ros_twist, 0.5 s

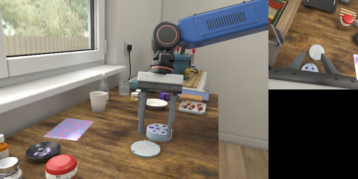R 418 612 51, -30 23 -93, 61 79 0, 70. Camera -45 887 314, 88 -39 -26, -40 -92 4

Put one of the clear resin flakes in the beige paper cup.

twist: {linear: {x: -0.005, y: 0.011, z: -0.053}, angular: {x: 0.00, y: 0.00, z: -0.01}}
gripper: {position: 0.070}
